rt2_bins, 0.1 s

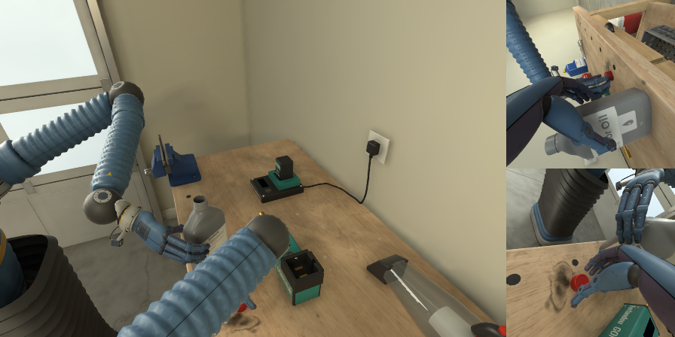R 714 -346 38, 7 -10 -99, -55 83 -12, 59, tips 15 4 143, 23 78 142, 6 78 142, -11 79 137. L 646 -201 109, 84 11 -53, -17 98 -6, 96, tips 15 14 141, 23 -97 142, 6 -97 142, -10 -98 137. Camera 640 -741 636, 26 81 -53, 94 -34 -5

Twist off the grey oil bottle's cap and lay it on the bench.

0 124 127 141 128 128 128 126 128 128 128 128 128 128 128 128 128 128 128 128 121 124 131 128 128 128 45 128 128 128 128 128 128 128 128 128 128 128 128
